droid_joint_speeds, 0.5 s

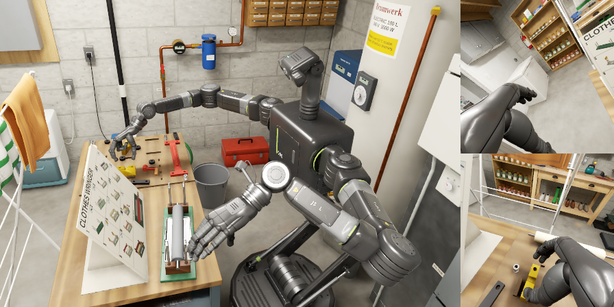R joints 87 64 -85 72 98 -44 24, 622 -407 96, 9 44 -90, 98 -20 0, 55, tips 15 12 125, 23 81 126, 6 81 125, -10 40 66, -21 39 60. L joints 93 72 -62 124 54 -83 59, 496 329 273, 34 7 -94, -92 -18 -34, 96, tips 15 12 123, 21 -106 124, 4 -106 125, -13 -107 122, -28 -104 102. Torso joints 245. Base. Camera 682 844 881, -34 -77 -54, -92 38 3

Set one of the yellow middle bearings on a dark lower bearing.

[0.00, 0.00, 0.00, 0.00, 0.00, 0.00, 0.00, 0.26, 0.000, -0.048, -0.003, -0.015, 0.045, -0.004, 0.001, -0.075, -0.097, 0.000, 0.000, 0.000, 0.000, 0.000, 0.000, 0.00, 0.00, 0.00, 0.00, 0.00, 0.00, 0.00, 0.00, 0.000, 0.000, 0.000, 0.000, 0.000, 0.000, 0.000, 0.000, 0.000, 0.000, 0.000, 0.000, 0.000, 0.000, 0.000, 0.000, 0.000, 0.000, 0.000]
